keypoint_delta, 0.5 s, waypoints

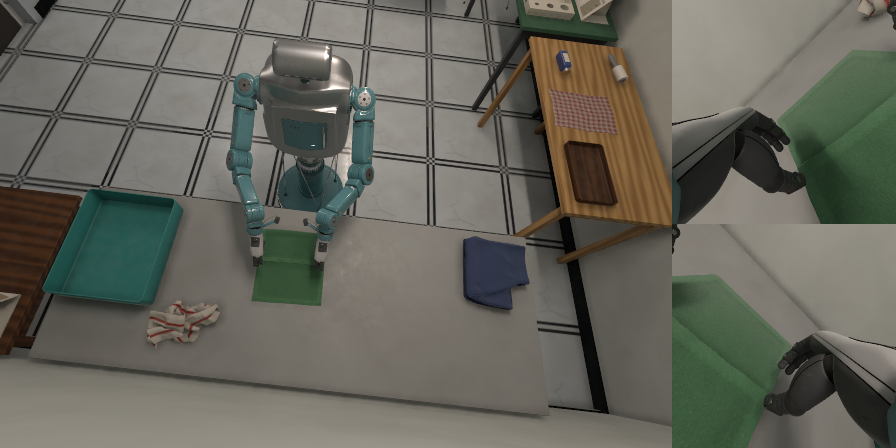R -241 1319 396, 0 100 -4, -6 -4 -100, 43, tips 15 19 124, 21 76 125, 4 78 125. L 8 1320 382, -1 100 -4, 6 4 100, 47, tips 15 -15 125, 21 -77 126, 4 -76 126. Base. Camera 2195, 6 92 38, 100 -6 0

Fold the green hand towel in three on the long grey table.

R500500499501499495501500504t500499500i500499500m500498500 L499500499500500495501500505t500496500i500502500m500500499 B500500500
